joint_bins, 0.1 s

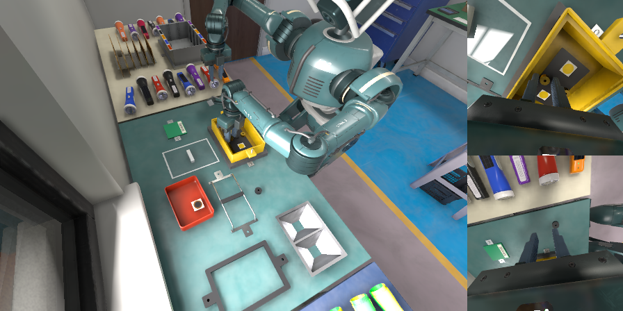R joints 124 64 -114 126 -74 88 149, 351 -253 134, 0 -1 -100, -100 0 0, 29. L joints 90 17 -92 101 89 -88 -162, 403 3 47, 1 1 -100, -92 -39 -1, 26. Torso joints 245. Base. Camera 677 506 690, -30 -52 -80, -90 44 5

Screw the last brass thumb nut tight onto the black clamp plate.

128 128 128 128 128 128 128 67 129 128 126 128 129 129 167 61 129 128 128 128
